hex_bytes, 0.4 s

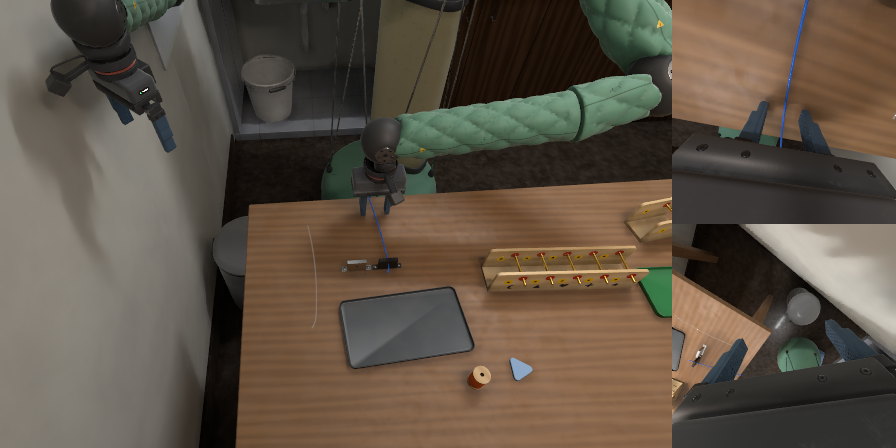R -336 488 563, 0 100 0, -80 0 60, 110. L 94 740 582, 0 100 -1, -100 0 -9, 44. Camera 1557, 0 81 59, 100 -1 0

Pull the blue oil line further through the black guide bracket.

8008008008008008000007968098098037DC7FF994
